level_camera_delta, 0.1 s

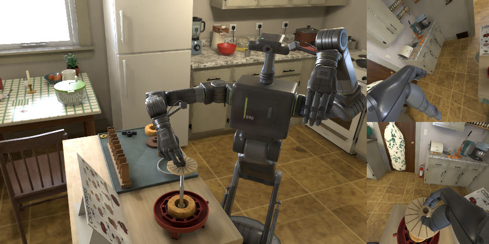R 10 691 1015, 44 90 1, 1 1 -100, 22, tips 15 27 124, 24 64 125, 6 64 125, -10 43 56, -22 42 51. L 388 409 869, 0 100 0, 40 0 92, 96, tips 15 12 123, 21 -106 124, 4 -106 125, -13 -107 122, -28 -104 102. Base. Camera 999, 1 46 89, 100 -3 0

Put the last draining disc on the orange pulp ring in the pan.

R501511497499500500485t502521493i498489497m501491497r500500500l500500500 L500499501500500500500 B500500500
